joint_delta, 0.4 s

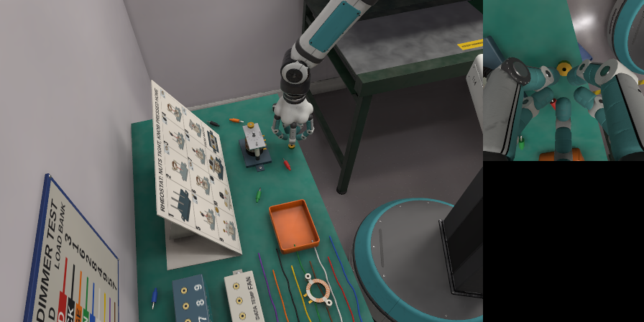R joints 3 46 102 0 31 -133, 590 -30 61, 1 0 -100, -65 76 -1, 24, tips 0 -20 145, 19 -6 145, 12 16 145, -12 16 145, -19 -6 145. Torso joints 753. Camera 555 717 884, 16 -60 -78, -98 -17 -7

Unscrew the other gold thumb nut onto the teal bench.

R499491389501624664504t500499501i503499502m501502502r499502502l498499502
